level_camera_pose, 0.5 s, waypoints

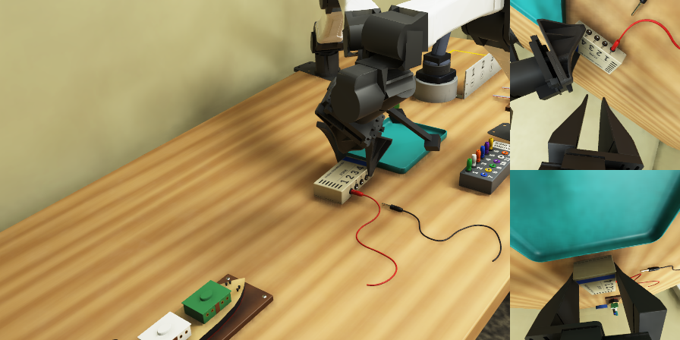R 146 610 1063, -30 86 -40, 79 -1 -61, 60. L 117 505 962, -49 64 59, -46 38 -80, 24. Camera 629, -4 49 87, 100 8 0
R536652516470586460579499439060 L529626491451564559454538420024

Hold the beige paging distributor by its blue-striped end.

R537650518476588458579492439050
